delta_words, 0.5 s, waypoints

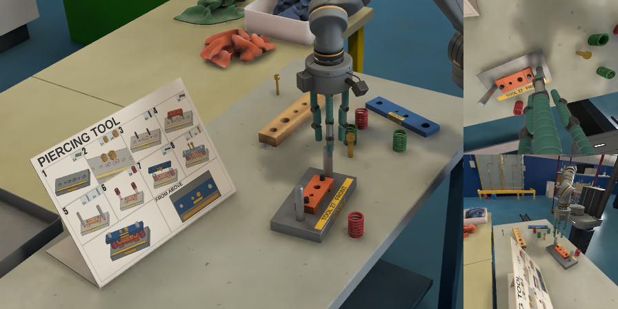R 148 935 1455, 1 100 0, 11 0 99, 43. Base. Camera 1081, -4 55 83, 100 8 0

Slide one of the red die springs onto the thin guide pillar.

R right 38 down 64 near 163 tipaway 0 open 11 B500500500
